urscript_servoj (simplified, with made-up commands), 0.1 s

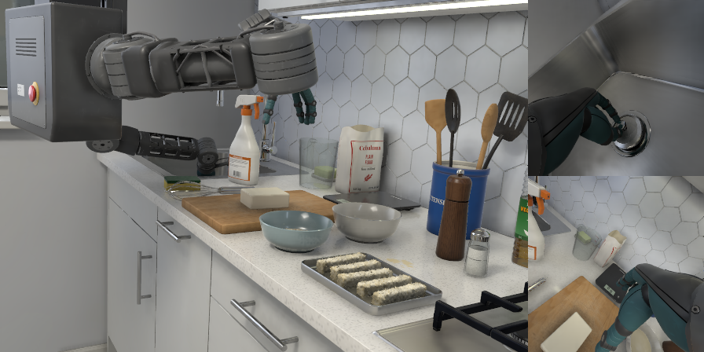R joints 106 75 -88 138 -107 82 -116, 430 -240 1145, 0 0 -100, 100 0 0, 96, tips 15 -12 123, 21 106 124, 4 106 125, -13 107 122. L joints 39 30 -40 61 9 -73 80, 650 410 775, 1 -1 -100, -53 -85 1, 0, tips 16 -46 123, 21 -72 125, 4 -43 123, -13 -55 122. Torso joints 455. Base. Camera -430 -1239 1269, 62 76 -20, 78 -62 6
right: servoj([1.8446, 1.3089, -1.5304, 2.4089, -1.8738, 1.4308, -2.0224])
right: rq_move(0)
right: set_thumb([0.015, -0.012, 0.123])
right: set_index([0.021, 0.106, 0.124])
right: set_middle([0.004, 0.106, 0.125])
right: set_ring([-0.013, 0.107, 0.122])
left: servoj([0.6743, 0.5295, -0.6938, 1.0694, 0.1552, -1.2756, 1.4007])
left: rq_move(255)
left: set_thumb([0.016, -0.046, 0.123])
left: set_index([0.021, -0.072, 0.125])
left: set_middle([0.004, -0.043, 0.123])
left: set_ring([-0.013, -0.055, 0.122])
set_torso([0.455])
set_base([0.000, 0.000, 0.0000])

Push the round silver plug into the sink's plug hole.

left: servoj([0.6737, 0.5307, -0.6934, 1.0716, 0.1553, -1.2769, 1.4009])
left: set_thumb([0.017, -0.063, 0.115])
left: set_index([0.020, -0.053, 0.120])
left: set_middle([0.005, -0.041, 0.121])
